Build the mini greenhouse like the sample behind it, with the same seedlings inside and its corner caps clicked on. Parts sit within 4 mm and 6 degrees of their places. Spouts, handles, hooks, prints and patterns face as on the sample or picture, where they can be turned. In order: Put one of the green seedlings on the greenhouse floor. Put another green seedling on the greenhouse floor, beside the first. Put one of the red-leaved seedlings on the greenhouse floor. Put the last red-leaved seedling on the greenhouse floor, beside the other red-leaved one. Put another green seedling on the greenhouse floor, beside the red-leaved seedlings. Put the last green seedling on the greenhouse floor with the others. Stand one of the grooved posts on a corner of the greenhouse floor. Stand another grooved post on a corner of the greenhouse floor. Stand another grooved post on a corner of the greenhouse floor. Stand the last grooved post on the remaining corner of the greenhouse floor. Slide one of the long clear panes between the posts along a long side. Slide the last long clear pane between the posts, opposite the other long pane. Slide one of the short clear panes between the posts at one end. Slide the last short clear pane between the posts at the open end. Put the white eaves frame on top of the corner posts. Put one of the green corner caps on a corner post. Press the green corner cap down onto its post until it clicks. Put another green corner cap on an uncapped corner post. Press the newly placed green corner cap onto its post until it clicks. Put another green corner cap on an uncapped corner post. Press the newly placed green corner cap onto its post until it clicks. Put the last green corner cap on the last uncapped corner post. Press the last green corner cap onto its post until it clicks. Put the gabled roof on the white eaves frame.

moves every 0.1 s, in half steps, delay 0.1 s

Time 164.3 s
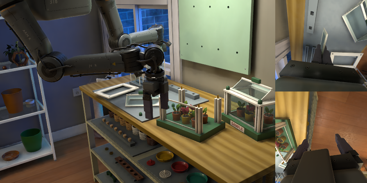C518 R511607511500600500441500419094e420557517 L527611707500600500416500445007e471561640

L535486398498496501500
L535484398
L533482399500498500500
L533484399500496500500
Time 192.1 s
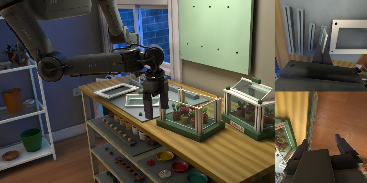C518 R511607511500600500441500419094e420557517 L486628745500600500414500449007e471553658

L502492499
L500500500
hold
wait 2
B499496500
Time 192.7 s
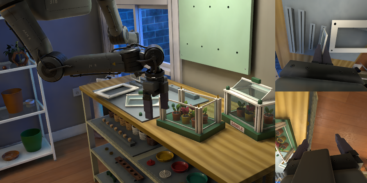C518 R511607511500600500441500419094e420557517 L486627745500600500414500449007e471553658

B496486500
B491471500
B487458500
B485450500
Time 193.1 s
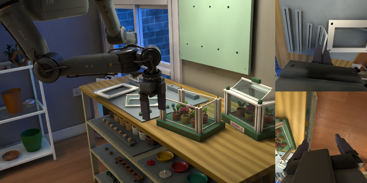C518 R504607506500600500441500419094e411557509 L480626740500600500414500449007e462553651

B485447500
B485448500
B486454500
B489464500
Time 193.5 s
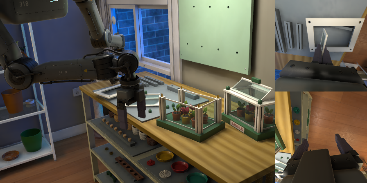C518 R484607490500600500441500419094e392557495 L460627724500600500414500449007e443553637

B494478501
hold
hold
hold
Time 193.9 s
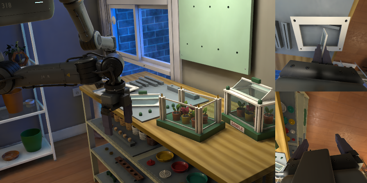C518 R477607485500600500441500419094e387557491 L453627719500600500414500449007e438553633

hold
hold
hold
hold
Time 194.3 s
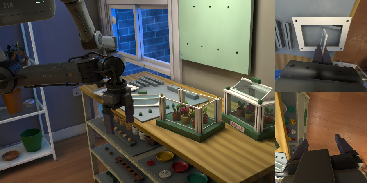C518 R478607486500600500441500419094e388557492 L453627720500600500414500449007e438553633

R500494500 L500494500
R500480500e500482500 L500480500e500482500
R500464500e500464500 L500464500e500464500
R501458502e500456500 L501456502e500456500
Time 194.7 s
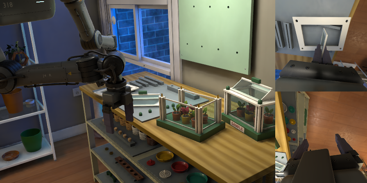C518 R478604486500600500441500419094e388553492 L453624720500600500414500449007e438549633

R500462500e500458500 L500460500e500458500
R500472500e500464500 L500470500e501464502
R500486500 Le501482502
L500498500
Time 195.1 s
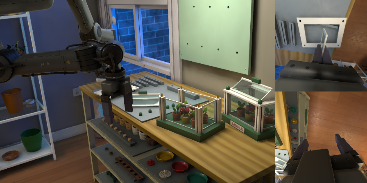C518 R478596486500600500441500419094e388546492 L453616720500600500414500449007e438542633

hold
hold
hold
L516494474500508500500
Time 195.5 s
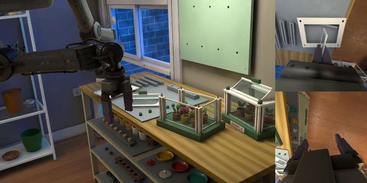C518 R478596486500600500441500419094e388546492 L453616720500600500414500449007e438543633

L533490448500518500500
L548488425500524500500
L555484417500528500500
R500500500 L559482411498528501500
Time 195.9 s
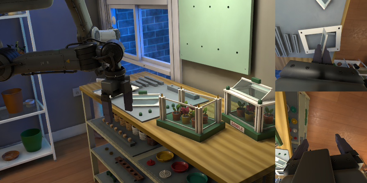C518 R478596486500600500441500419094e388546492 L463613705500600501406500465007e436549619

L561484410497528499500
L559484411499530498500
L559482411500530500500
L559482411500530500500
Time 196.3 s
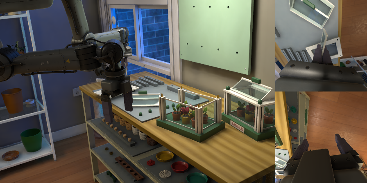C518 R478596486500600500441500419094e388546491 L476609685500600501401500487007e432552607

L559482411500530500500
L557484412498530501500
L557484412497528499500
L560482413499528498500
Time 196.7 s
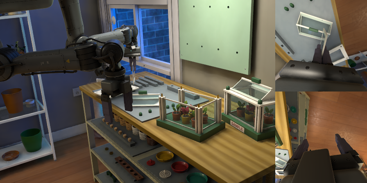C518 R478596486500600500441500419094e388546491 L490605665500600500400500510007e427553600

L559482411500530500500
L557482412498530501500
L559484411498530501500
L562482412499530498500
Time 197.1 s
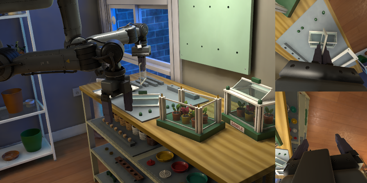C518 R478596486500600500441500419094e388546491 L503601645499600500405499533007e426553599

L559482411499530498500
L559482411500528500500
L560482413500528500500
L560482413497530499500
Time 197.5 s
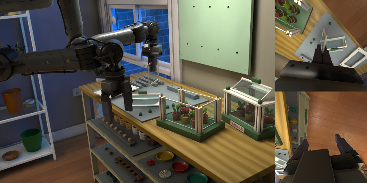C518 R478596486500600500441500419094e388546491 L516597625500600501415499553007e431553599

L559480411497530499500
L557478412500528500500
L554478418500528500500
L543498437500522500500
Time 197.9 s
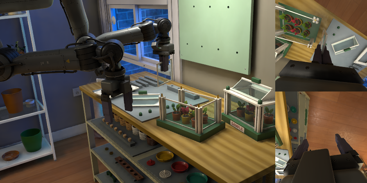C518 R478596486500600500441500419094e388546491 L529593606500600501429499571007e440552598

L530520456499514498500
L514540478
L503546492500502500500
L500530500
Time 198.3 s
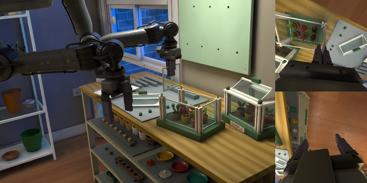C518 R478596486500600500441500419094e388546491 L533600600500600500434500575007e443552596

hold
L500500500
hold
hold
hold
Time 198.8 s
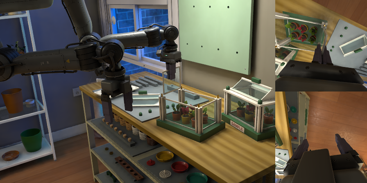C518 R478596486500600500441500419094e388546492 L533601600500600501434500575007e443552596

hold
hold
hold
L501500502
hold
L501500502
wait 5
L499500498497500504500
L498502496494502505500
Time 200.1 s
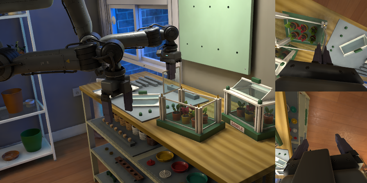C518 R478596486500600500441500419094e388546492 L533601600500600500434499575007e444552595

L501504497494502505500
L501504502495500504500
L504506505
L504506505
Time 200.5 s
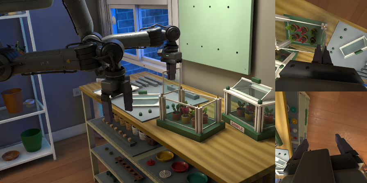C518 R478596486500600500441500419094e388546492 L533602600496600496435500576007e446551593

L501506502504500498500
L496508497505500496500
L496508495505500493500
L496506497504500494500
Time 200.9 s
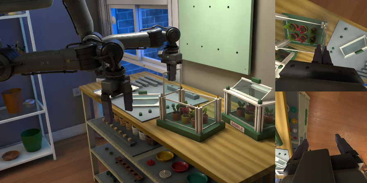C518 R478596486500600500441500419094e388546492 L533604600498600498435500576007e444552595

L499504498
hold
hold
hold
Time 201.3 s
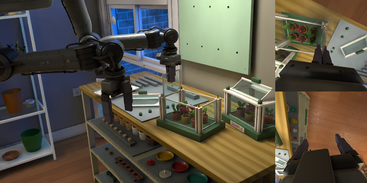C518 R478596486500600500441500419094e388546492 L533605599500600500435500576007e443552595

L500520500
L500542500
L500554500
L500558500
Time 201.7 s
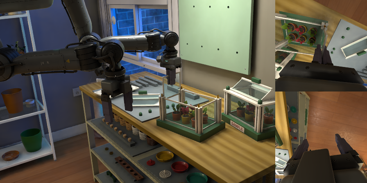C518 R478596486500600500441500419094e388546492 L533611599500600500435500576007e443552594

L500560500502500499500
L497560499
L498556501
L500550500
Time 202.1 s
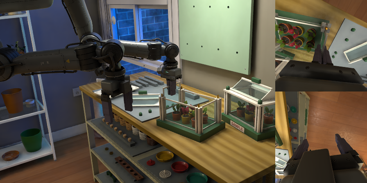C518 R478596486500600500441500419094e388546492 L533625599500600500435500576007e445551593

L500536500
L500524500
L500512500
hold
